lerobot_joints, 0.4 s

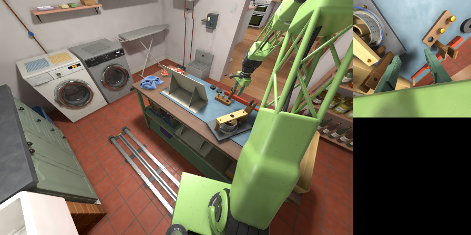R joints 4 33 108 0 39 -114, 796 -46 207, -1 0 -100, 94 35 -1, 57. Torso joints 671. Base. Camera 14 213 766, 61 15 -78, 24 -97 0
{"j1.pos": 3.6, "j2.pos": 33.4, "j3.pos": 108.4, "j4.pos": 0.2, "j5.pos": 38.7, "j6.pos": -114.3, "grip.pos": 55, "t1.pos": 670.7, "forward.pos": 0.0, "left.pos": 0.0, "turn_left.pos": 0.0}

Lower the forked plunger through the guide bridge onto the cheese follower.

{"j1.pos": 3.8, "j2.pos": 38.9, "j3.pos": 95.3, "j4.pos": 0.2, "j5.pos": 45.7, "j6.pos": -107.3, "grip.pos": 55, "t1.pos": 670.6, "forward.pos": 0.1, "left.pos": 0.0, "turn_left.pos": 0.0}
